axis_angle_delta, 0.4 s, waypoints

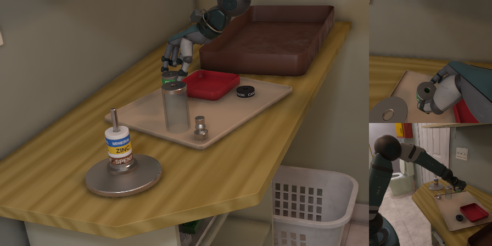R 668 -75 107, 32 35 -88, 74 -68 0, 26, tips 16 18 124, 15 73 125, 6 44 63. Base. Camera 374 1159 565, 20 -89 -42, -98 -17 -10

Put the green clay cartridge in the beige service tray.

position: -0.3 -1.4 -6.5; rotation: -0.05 0.04 -1.00 1.4; gripper: 1.0; thumb: 0.1 1.7 -0.3; index: 0.3 -1.6 -0.4; middle: 0.0 0.0 0.0
base: 0.0 0.0 0.0
